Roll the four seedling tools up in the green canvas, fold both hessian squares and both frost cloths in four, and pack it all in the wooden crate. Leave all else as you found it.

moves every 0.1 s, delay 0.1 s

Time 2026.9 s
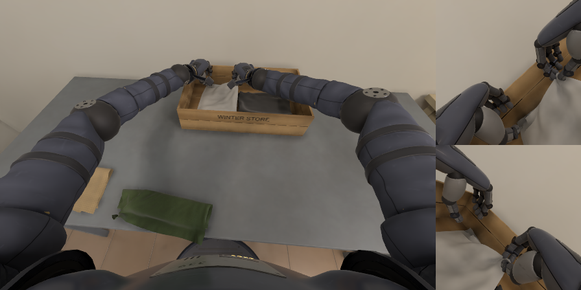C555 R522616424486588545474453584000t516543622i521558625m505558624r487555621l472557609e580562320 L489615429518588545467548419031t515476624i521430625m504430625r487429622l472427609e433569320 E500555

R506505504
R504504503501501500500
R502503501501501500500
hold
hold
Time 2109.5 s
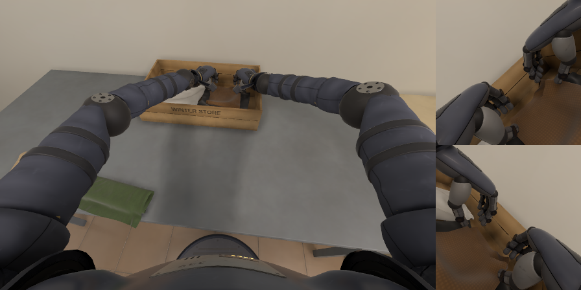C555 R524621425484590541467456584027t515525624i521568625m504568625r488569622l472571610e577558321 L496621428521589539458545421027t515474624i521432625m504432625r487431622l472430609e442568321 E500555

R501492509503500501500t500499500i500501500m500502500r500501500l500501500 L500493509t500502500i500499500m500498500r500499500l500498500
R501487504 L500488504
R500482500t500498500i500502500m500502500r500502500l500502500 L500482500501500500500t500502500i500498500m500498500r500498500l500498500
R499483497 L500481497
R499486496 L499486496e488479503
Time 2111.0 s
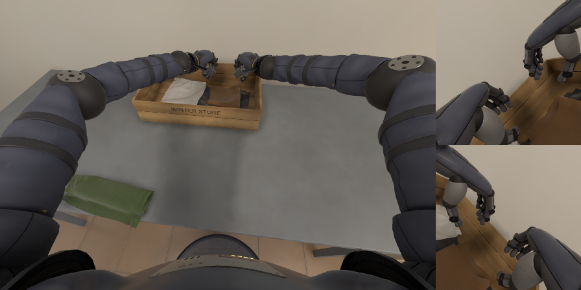C555 R524601420485589543470454584037t515521624i521573625m504573625r487573622l472576610e584542319 L493601424520589540460545420037t515479624i521427625m504427625r487426622l472425610e428551321 E500555

R500475473498502499500t500497500i500503500m500503500r500503500l500502500 L490473473499498500500t500503500i500497500m500497500r500497500l500497500
R501480470498501499500 L489479470498498501500
R502483468498501499500t500497500i500502500m500502500r500503500l500503500 L488484467497498501500t500503500i500498500m500497500r500498500l500497500
R503485464497500500500e520480486 L487487463497498501500e468489486
R503486461497500499500t500497500i500502500m500502500r500502500l500503500e520480484 L487487459497497501500t500503500i500498500m500498500r500497500l500497500e468489485
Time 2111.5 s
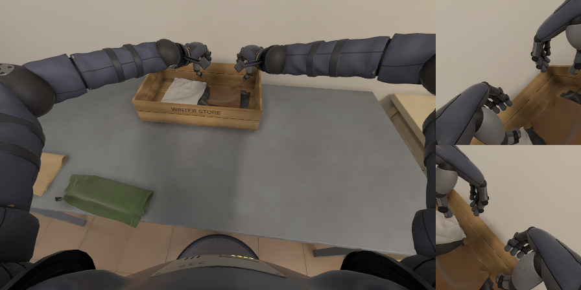C555 R525590403487591540472458586044t515517624i521576625m504577625r487578622l472580610e596530312 L486590406517591539463543417045t515483624i521424625m504423625r487423622l472420610e408546315 E500555

R503488459498500499500i500502500e520484483 L486489456497497501500i500498500e468491483
R504490457497500499500t500498500i500503500m500503500r500502500l500502500 L485491454497498501500t500503500i500497500m500498500r500497500l500498500e469493480
R505492457497500499500 L485493454497498501500e472493480
R505493457497500499500t500498500i500502500m500502500r500502500l501502500 L486494453497497501500t500502500i500498500m500498500r500498500l500498500
R505494457r500502500 L486496453496497501500
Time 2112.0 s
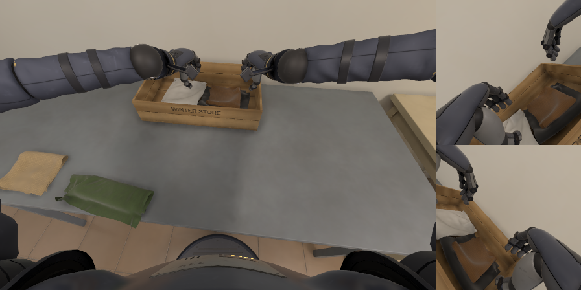C555 R527585382489592537472461588050t515515624i521580625m504580625r487580622l472582610e605524305 L479584384514592537467540414051t515486624i521420625m504421625r487420622l472418610e395543306 E500555

R505496457497499500500t500498500i500502500m500502500r500502500l500501500 L486497453496497501500t500502500i500498500m500498500
R504497460497499500500e514494484 L487499456497498501500i500499500e482496480
R504499465r500501500l500501500e511494486 L488500461497498502500i500499500r500499500l500499500e484495483
R503500473498500499500t500499500e509497489 L490501470e487497488
R503500481 L494502478498499501500
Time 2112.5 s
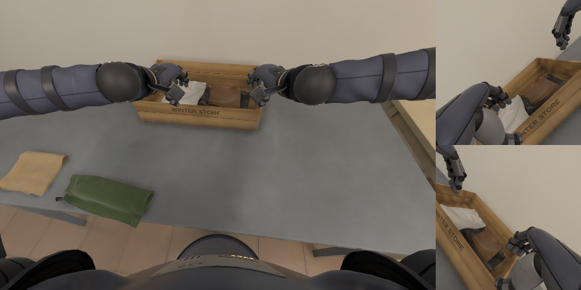C555 R530583360489593534471464589054t515513624i521582625m504582625r487582622l472584610e615522295 L472582360511593534471536411054t515488624i521419625m504419625r487418622l472416610e383542295 E500555

R502500490 L497502488
hold
hold
R499501500
hold
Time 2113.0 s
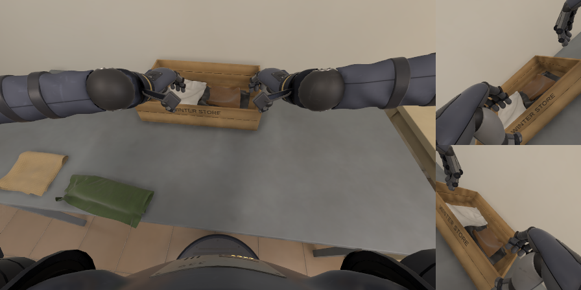C555 R531583356489594533471465589054t515512624i521582625m504582625r487582622l473584610e616522293 L470583356510594533471535411055t515488624i521419625m504418625r487418622l472415610e381541292 E500555

hold
B499500497
B499500491
B498500483
B496500475
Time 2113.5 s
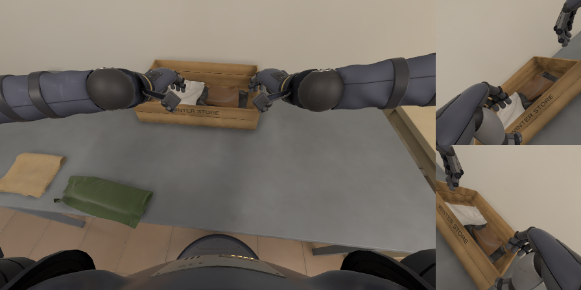C555 R531583356490594533471465589054t515512624i521582625m504582625r487582622l473584610e617522293 L471583356510594533471534411055t515488624i521419625m504418625r487418622l472415610e381541292 E500555

R502499500 L501500500 B495500468
L501500499 B494500461
B493500455
L501500500 B492500450
B491500444
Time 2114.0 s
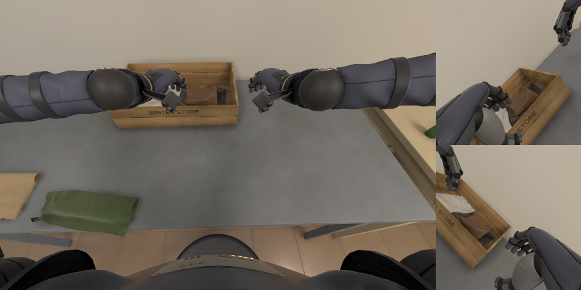C555 R531583356489594533471465589054t515512624i521582625m504582625r487582622l473584610e615522296 L471583356510594533471534411055t515488624i521419625m504418625r487418622l472415610e380541290 E500555

R501500499 B490501439
B489501434
L501499499 B489501430
B489501427
B488501424
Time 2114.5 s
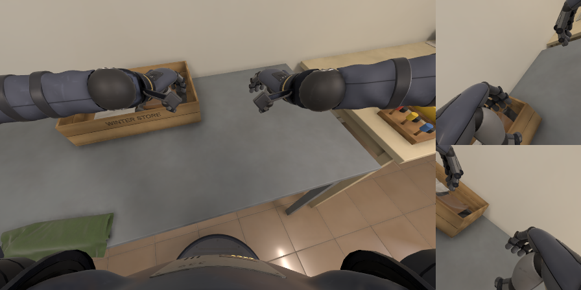C555 R531583356489594533471465589054t515512624i521582625m504582625r487582622l473584610e617522293 L471583356510594533471534411055t515488624i521419625m504418625r487418622l472415610e381541293 E500555

L500500500 B487501421
B487501419
B487501418
B487501418
B487501418
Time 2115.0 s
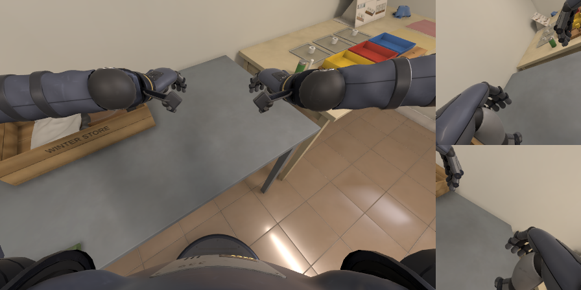C555 R531583356489594533471465589054t515512624i521582625m504582625r487582622l473584610e617522293 L471583356510594533471534411055t515488624i521419625m504418625r487418622l472415610e381541293 E500555

B487501419
B487501420
B488501422
B488501425
B488501429
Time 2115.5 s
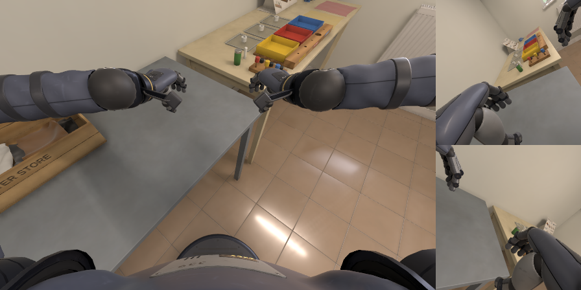C555 R531583356489594533471465589054t515512624i521582625m504582625r487582622l473584610e617522293 L471583356510594533471534411055t515488624i521419625m504418625r487418622l472415610e381541293 E500555

B489501433
B490501437
B491501442
B492501448
R499500500 L499500500 B493501454
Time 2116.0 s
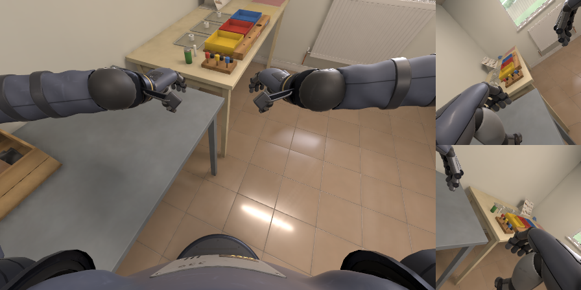C555 R531583356489594533471465589054t515512624i521582625m504582625r487582622l473584610e615522296 L471583356510594533471534411055t515488624i521419625m504418625r487418622l472415610e380541291 E500555

B494501460
B495501466
R499500500 L499500500 B495500473
B496500481
L499500499 B498500488
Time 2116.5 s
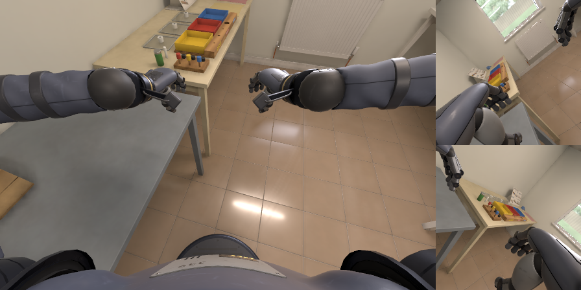C555 R531583356489594533471465589054t515512624i521582625m504582625r487582622l473584610e616522293 L471583356510594533471534411055t515488624i521419625m504418625r487418622l472415610e381541293 E500555

R498500500 B499500494
R499500501 B497500499
L499500500 B490500502
R500499499 B481500504
B473500507
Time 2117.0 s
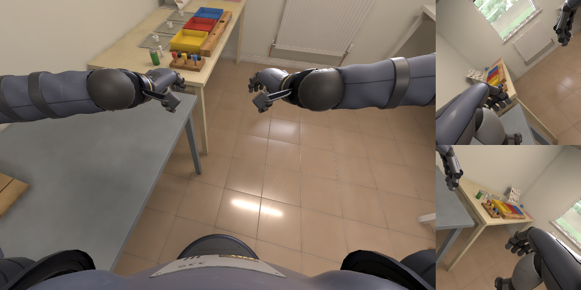C555 R531584356489594533471466589054t515512624i521582625m504582625r487582622l473584610e617522293 L470583355510594532471534410055t515488624i521419625m504418625r487418622l472415610e381541292 E500555

B465500509
B457500511
B451500512
B446499513
B441499513
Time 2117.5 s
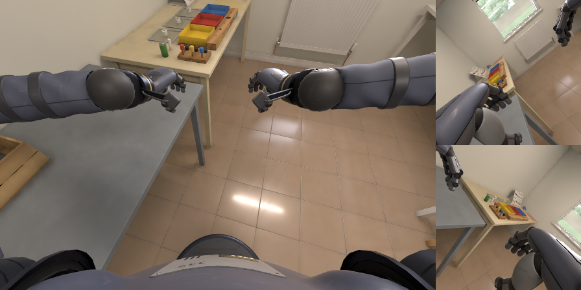C555 R531583356489594533471466589054t515512624i521582625m504582625r487582622l473584610e616522293 L470583355510594533471534411055t515488624i521419625m504418625r487418622l472415610e381541292 E500555

B436499512
B433499513
B432499514
B432499513
B432499513
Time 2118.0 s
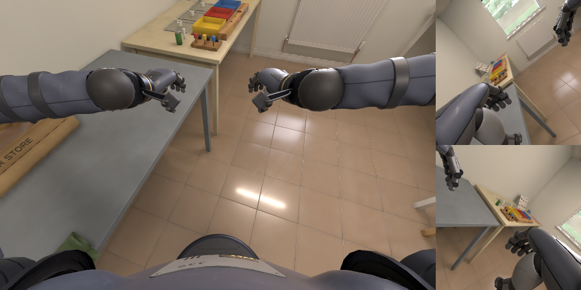C555 R531583356490594533471465589054t515512624i521582625m504582625r487582622l473584610e617522293 L470583356510594533471535411055t515488624i521419625m504418625r487418622l472415610e381542292 E500555

B433499513
B436499513
B440499512
B444500511
B449500509
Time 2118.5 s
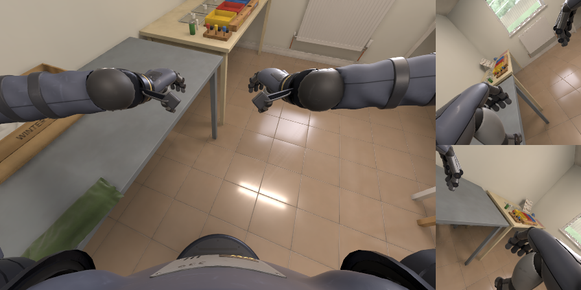C555 R531583356490594533471465589054t515512624i521582625m504582625r487582622l473584610e617522297 L470583356510594533471535411055t515488624i521419625m504418625r487418622l472415610e381542296 E500555

B456500510
B463500509
B471500506
B479500505
B487500503
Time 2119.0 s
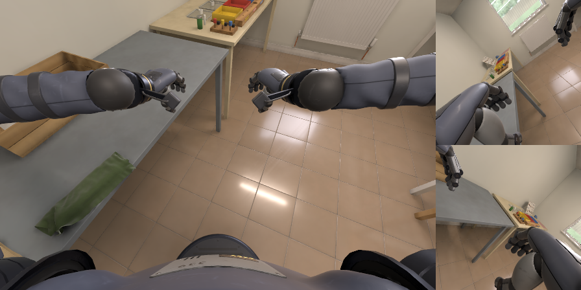C555 R531583356490594533471465589054t515512624i521582625m504582625r487582622l473584610e617522294 L470583356510594533471535411055t515488624i521419625m504418625r487418622l472415610e381542293 E500555

hold
L500501502 B500500503
B500500509
B499500518
B499500525
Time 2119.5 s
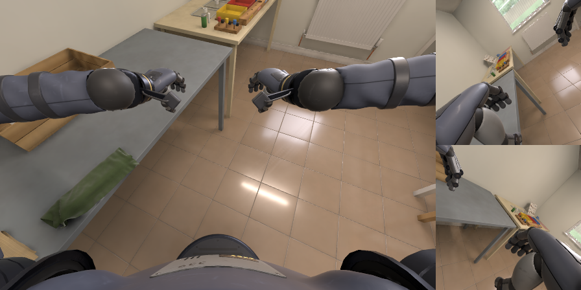C555 R530583356489594533471466589054t515512624i521582625m504582625r487582622l473584610e617522292 L470583355510594533471534411055t515488624i521419625m504418625r487418622l472415610e381541293 E500555

R498499499500499500500 B499500532
L499500500 B499500539
B498500545
L499500500 B498500551
B498500556
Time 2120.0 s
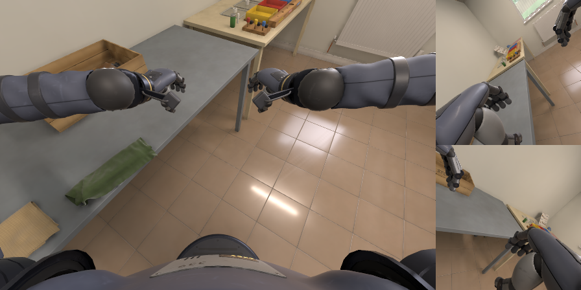C555 R530583356489594533470466589054t515512624i521582625m504582625r487582622l473584610e616522293 L470583356510594533471534411055t515488624i521419625m504418625r487418622l472415610e381542292 E500555

R499499499 B498500561
L499500500 B497500566
B497500570
B497500574
B497500577
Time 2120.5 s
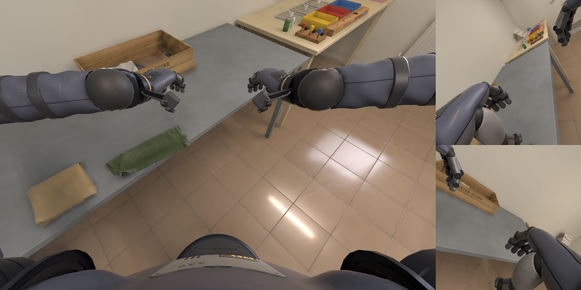C555 R530583356489594533470466589054t515512624i521582625m504582625r487582622l473584610e616522293 L470583356510594533471534411055t515488624i521419625m504418625r487418622l472415610e381542292 E500555

B497500579
B497500580
L500500499500499500500 B496500582
B496500583
B497500582
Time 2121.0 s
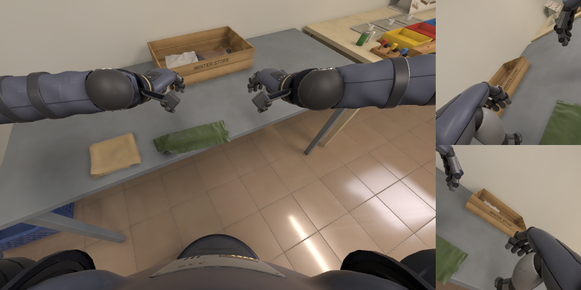C555 R530583356489594533470466589054t515512624i521582625m504582625r487582622l473584610e619522290 L470583355510594533472534410055t515488624i521419625m504418625r487418622l472415610e383542296 E500555

B497500581
B497500580
R500500500 B497500578
B497500575
B497500572
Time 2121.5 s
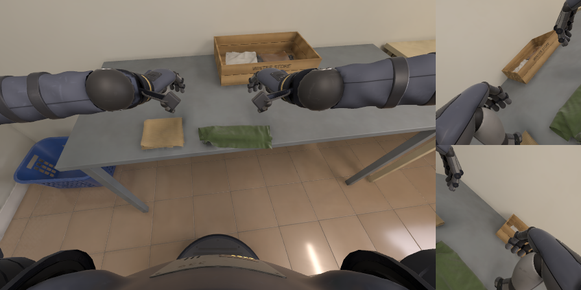C555 R530583356489594533470466589054t515512624i521582625m504582625r487582622l473584610e616522293 L470583355510594533472534410055t515488624i521419625m504418625r487418622l472415610e381542292 E500555

B497500568
B497500563
B497500558
R501500499 B498500553
B498500547
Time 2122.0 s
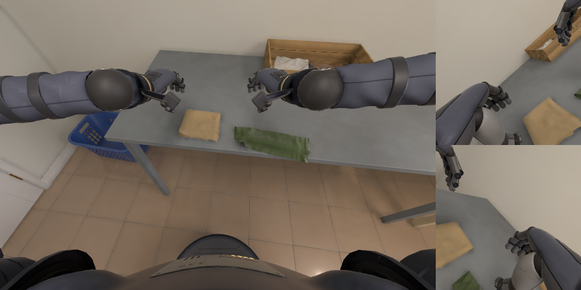C555 R530583356489594533470466589054t515512624i521582625m504582625r487582622l473584610e616522294 L470583355510594533472534410055t515488624i521419625m504418625r487418622l472415610e381542292 E500555

L501500501 B498500540
B498500534
B499500528
L501500499500501500500 B499500521
R501500500 L501500500 B499500513
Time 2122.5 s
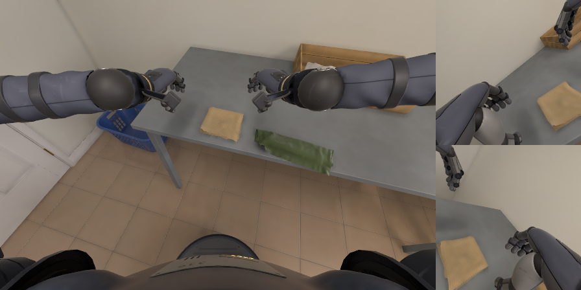C555 R530583356489594533470466589054t515512624i521582625m504582625r487582622l473584610e617522293 L470583356510594533472535411055t515488624i521419625m504418625r487418622l472415610e381542292 E500555

R502500500 L501500500 B500500506
hold
R501500500
hold
hold
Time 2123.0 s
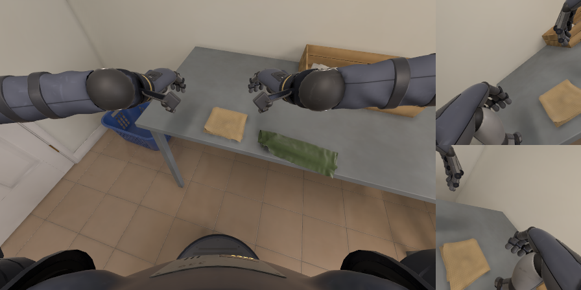C555 R531583356489594533470466589054t515512624i521582625m504582625r487582622l473584610e617522293 L470583356510594533471534411055t515488624i521419625m504418625r487418622l472415610e381542292 E500555

R493509504497501499500 L498503500
R487520510494502498500 L496506500500501500500
R480531515492503498500 L493510500500502500500
R475537518490503497500e463506533 L492512499500502500500
R474540518489503497500e457507533 L491514497501502500500
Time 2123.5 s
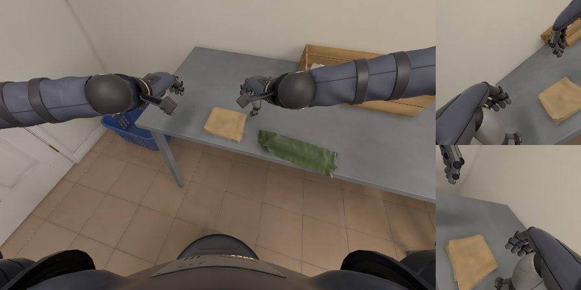C555 R524594360493597523472476593054t515512624i521582625m504582625r487582622l473584610e609523301 L468586355511594533470534411055t515488624i521419625m504418625r487418622l472415610e379543291 E500555

R475540517489503497500 L490514495501502500500
R478539516490503497500 L490515494501503499500
R481537514490503497500 L489516494501503499500
R486533510491502498500e471514515 L489515494501503499500
R490529507492501498500 L489515492501503499500
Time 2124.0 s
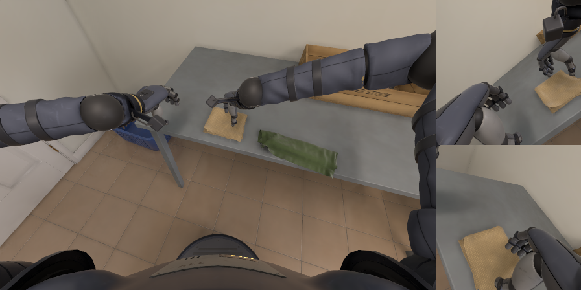C555 R512616368500600503477497597054t515512624i521582625m504582625r487582622l473584610e587531316 L463595353513593534466536413055t515488624i521419625m504418625r487418622l472415610e375548283 E500555

R494525505493500498500 L488516489503503499500
R496522503493500499500 L487516488504503498500
R499517501495500499500 L489514489503503498500
R500514500 L492511490503502499500
R501511500 L494508492503501499500
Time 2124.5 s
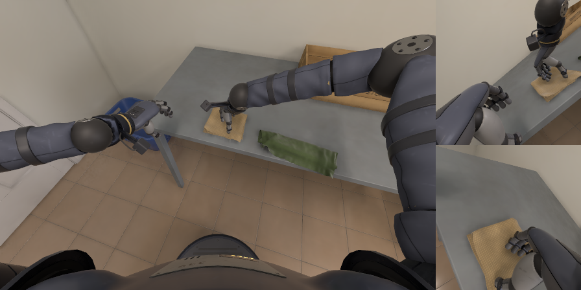C555 R509629370503599490477510597054t515512624i521582625m504582625r487582622l473584610e578539321 L456604347518590539462543418055t515488624i521419625m504418625r487418622l472415610e369553271 E500555

R501509500500500500500 L495506494502501499500
R500505500 L497505496502501499500
R499502498 L498506496502501499500
R499502494e499498500 L499506495501501499500
R498501489499499500500m501500500e499497500 L499506495501501499500
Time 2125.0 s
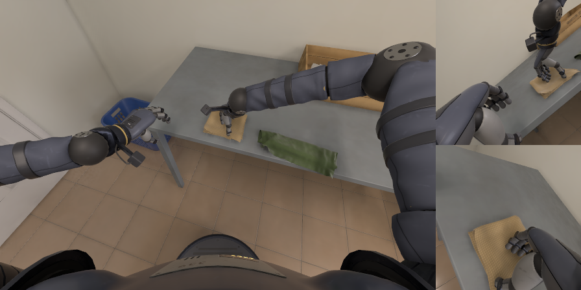C555 R509631370503600490477510597054t515512624i521582625m503582625r487582622l473584610e578540321 L455607344520589542461546420055t515488624i521419625m504418625r487418622l472415610e367555267 E500555

R496501484e502497499 L499505495501501499500
R495501482500499500500e500499500 L499505495501501500500
R495501480500498500500e500499500 L500505496501501500500
R495502479499498500500e500500500 L500506495501502499500
R495501481499498500500e499499500 L500506496502502499500
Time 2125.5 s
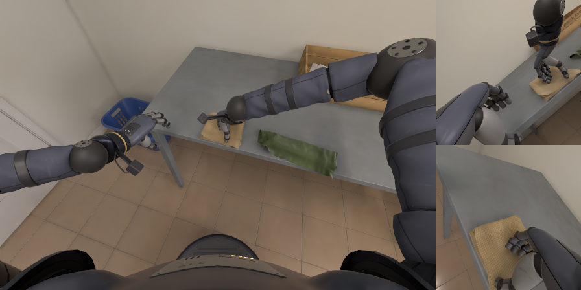C555 R507631361503600491475510596055t515512624i521582625m504582625r487582622l473584610e578539321 L455610342522588543460548422055t515488624i521419625m504418625r487418622l472415610e366556264 E500555

R495501482 L500506496
R496502486499499500500i500499500 L499507497501501499500
R498501490 L500507498502501499500
R499496494500499500500 L501508498503502499500
R500490498 L503509498503502498500
